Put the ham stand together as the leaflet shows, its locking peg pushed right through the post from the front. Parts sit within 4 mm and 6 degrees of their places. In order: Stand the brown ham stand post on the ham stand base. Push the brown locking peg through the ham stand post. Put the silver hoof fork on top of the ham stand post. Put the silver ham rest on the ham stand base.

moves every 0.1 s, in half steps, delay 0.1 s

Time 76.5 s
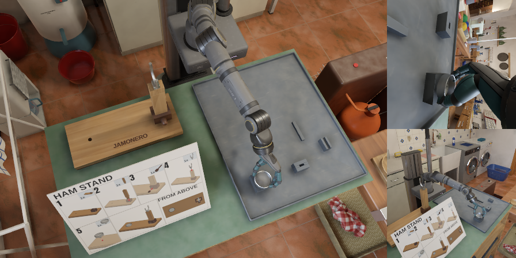C567 R563757316470582451586500449053t513508605i517574607m503572605e518711420

R496444498499500498500
R486412496493502498500
R475390493489504499500
R460376490483506499500t499514498i500498500m500489498
R451364490480506499500
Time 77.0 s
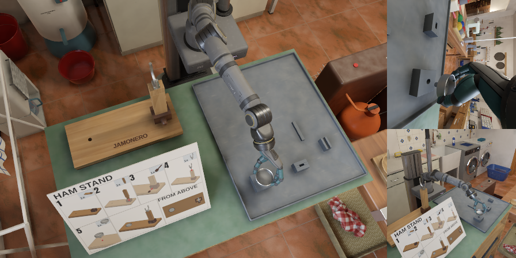C567 R561744315470580448586498448053t514508605i517575607m503572606e517708422

R441358490476508500500
R435356493476508500500
R431358497474510501500
R428358502476510503500
R423362506476510503500e471462528
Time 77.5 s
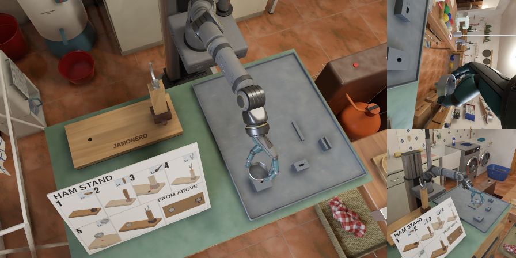C567 R549718313467572438583490445052t514509604i517574607m503572606e514700426

R420364511477510501500
R415368515477510501500
R412370521477512504500
R409374526477512504500
R404378530477514504500
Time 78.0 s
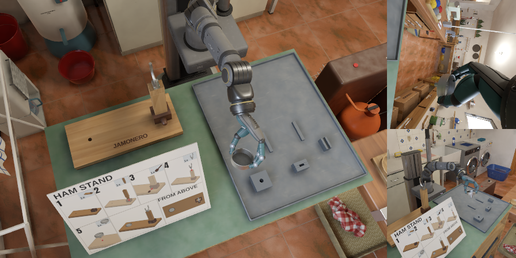C567 R533692316462561431579483441052t514509604i517574607m503572606e508693432

R397384534480514504500t498513499m501489498
R391392536481516506500
R384404537483518504500
R377416538486518505500
R367434539488520505500
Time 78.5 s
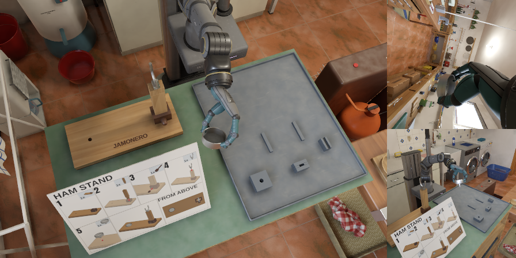C567 R513670322453550428573477436052t513508604i517574607m504572606e503686440

R361452539493520504500
R356476533497522503500
R352498528501522502500
R352522522504522499500
R355542520509522498500
